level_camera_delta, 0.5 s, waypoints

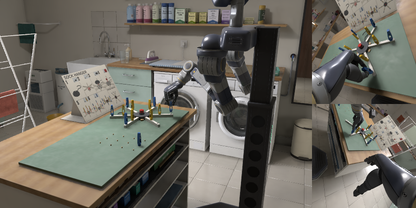R 331 431 1886, 0 100 0, -94 0 -33, 96, tips 15 -12 123, 21 106 124, 4 106 125, -13 107 122, -28 104 102. L 82 505 1631, 1 100 0, 100 -1 5, 3, tips 15 -34 124, 16 -58 126, 7 -45 64, -10 -42 58, -22 -41 52. Base. Camera 603, 0 30 95, 100 1 0

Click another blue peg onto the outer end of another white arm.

R500500500500500500500 L498506499500500500497t501493498i501508497m500500500r500500500l500500500 B500500500
